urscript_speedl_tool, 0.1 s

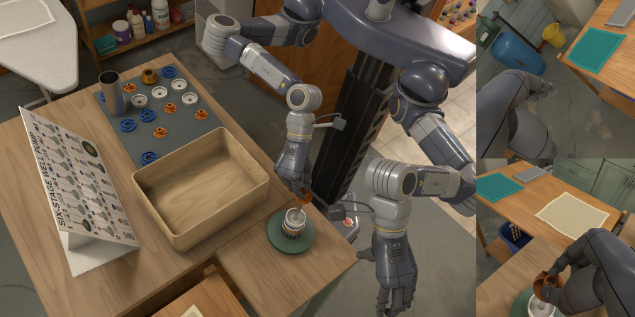R 208 884 535, 35 90 -25, -59 0 -81, 4, tips 16 33 124, 16 60 126, 7 45 62, -10 43 56, -22 42 51. L 304 796 273, 0 100 1, -21 0 98, 96, tips 15 12 123, 21 -106 124, 4 -106 125, -13 -107 122, -28 -104 102. Base. Camera 1126, 4 81 58, 100 -5 0

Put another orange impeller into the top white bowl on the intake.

speedl(in_tool([-0.035, 0.003, 0.068, 0.00, 0.00, 0.00]), a=5) # right
rq_move(255) # right
set_thumb([0.000, 0.000, 0.000]) # right
set_index([0.000, 0.000, 0.000]) # right
set_middle([0.000, 0.000, 0.000]) # right
set_ring([0.000, 0.000, 0.000]) # right
set_little([0.000, 0.000, 0.000]) # right
speedl(in_tool([0.000, 0.000, 0.000, 0.00, 0.00, 0.00]), a=5) # left
rq_move(0) # left
set_thumb([0.000, 0.000, 0.000]) # left
set_index([0.000, 0.000, 0.000]) # left
set_middle([0.000, 0.000, 0.000]) # left
set_ring([0.000, 0.000, 0.000]) # left
set_little([0.000, 0.000, 0.000]) # left
set_base([0.000, 0.000, 0.00])
